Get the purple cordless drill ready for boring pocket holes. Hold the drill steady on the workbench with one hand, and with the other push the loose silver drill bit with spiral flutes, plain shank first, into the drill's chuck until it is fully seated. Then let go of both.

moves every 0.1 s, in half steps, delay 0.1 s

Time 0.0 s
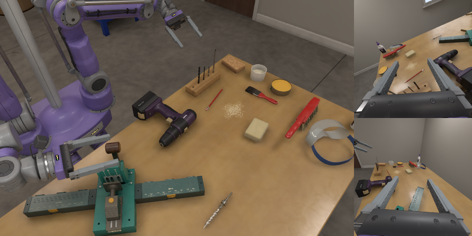C548 R449643357590518539539500408080e342599417 L508646487551536422414520454080e399600471

hold
R503504505499498502500 L496504492503502500500
R507512511498496506496 L494510479506506499497
R515524520496492515500 L486520460511514499500
R524534530492486522495 L478532442517522498496
R529544540490484525500 L470540426521526497500
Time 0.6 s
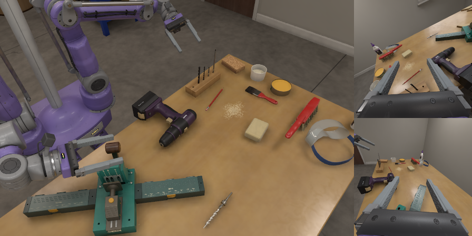C548 R451647360587526542544501410071e342599416 L505649481545541420411523462073e398600470

R534552547490482528496 L468542416524528496497
R536554551489482529500 L466544415525530498500
R538556552489482529496 L466546415524530499497
R538556552489482529500 L466546415523528498500
R536556551489482529495 L468546416524528496496
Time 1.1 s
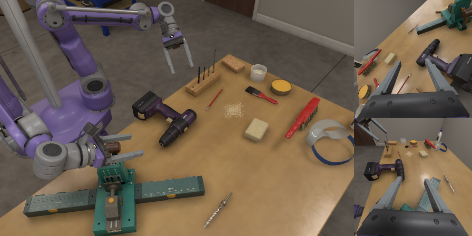C548 R461661374568551552558505419063e346600412 L497661458524558422405531493067e389600470

R536554551490482531500 L468544416525530498500
R537554549490482531496 L468544416524530499497
R536554551489480529500 L470544418523528498500
R534556549490482528500 L468546419524528496500
R529554547490482528500 L469548422524528496500
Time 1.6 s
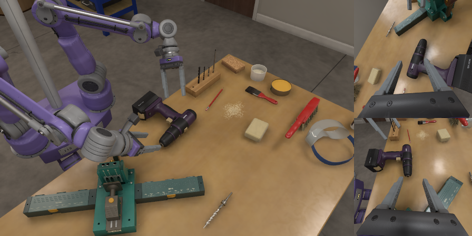C548 R471676388541573555569515429054e357604405 L488674435506574433409531526060e385599476

R524552543489482529500 L472550425523528498500
R518548535489482529500 L475550436523528498500
R510542529490482528500 L481548451523528498500
R503532521492486522500 L488538467517522498500
R500520513494490513500 L493528481511514499500
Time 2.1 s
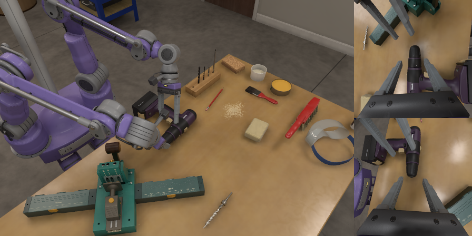C548 R476689398511585552574528439054e373612402 L482687417492587452420524556060e393598481

R499510507496494507500 L495518493507508498500
R499504502 L497508497503504500500
R499502502
hold
hold
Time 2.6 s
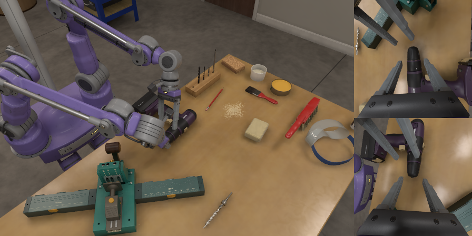C548 R475692399505586550575530441054e377614402 L481691415490589456424521561060e397598480

R502502501 L500502500
R502508504 L499508494
R501518508 L499518489
R500532516 L496532483
R502540523500502500497 L495542478500500500497
R504540524 L495544478
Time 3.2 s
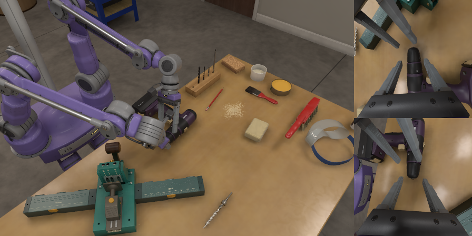C548 R476696401505586550575530441054e378614403 L480695413490589456423522561060e400599479

R502536520500500500497 L495540481500500500495
R501528514 L496528486
R500516510 L498518490
R501508506
R500504503 L501504498
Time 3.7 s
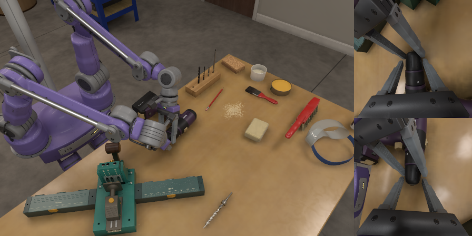C548 R476704406505586550574530440050e379615403 L479704409490589456423522561054e405599477

hold
hold
R500500500500500500460 L500500500500502500460
R500500500500500500460 L500500500500502500460
R500500500500500500460 L500500500500500500460
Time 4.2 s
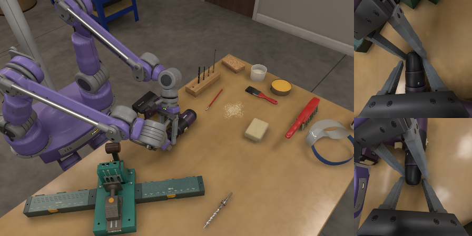C548 R476705406505586550574530440050e380615403 L479705408490589456424522561054e406599476

R500500500500500500460 L501498498500498500490
R499498502498500499490 L501498498498498499490
R499498502492500491490 L501498498490500490490
R500498500484500479490 L501498498482500478500
R499498502480500473500 L501498498479498472500
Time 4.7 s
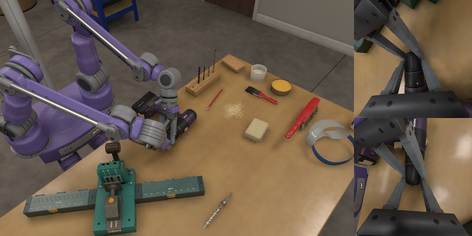C548 R476705406508588548575526440041e378614404 L479705408492588454425525561046e404599477

R499498502479500472500 L503498500478498474500
R500498500479498472500 L503498500476500472500
R500498500478498474500 L503498500479500472510
R499498502482498478500 L501500498487498481507
R499498502487498484500 L502498501495498493510
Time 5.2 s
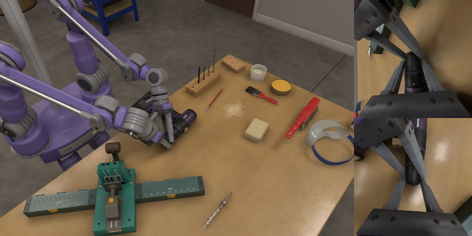C548 R477705406529591530578496437041e366607408 L479704408513577437435554553046e396598481

R500498500490498487500 L499492507500500500500
R500498500489498485500 L496484515502500501509
R500498500484500482500 L493470528505500504500
R500498500481500476500 L494458539509498508506
R500498500479498475500 L509452539513498513500
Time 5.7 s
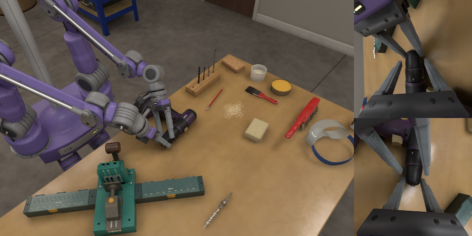C548 R477705406543588519576476439041e360604411 L479701411514576437435555552062e391598483

R500498500479498475500 L526452532514498514500
R500498500479498475500 L539462519517498514500
R500498500478498474500 L539476509515498513500
R500498500479498475500 L532486506514498511500
R500498500484498479500 L520490504512500510503
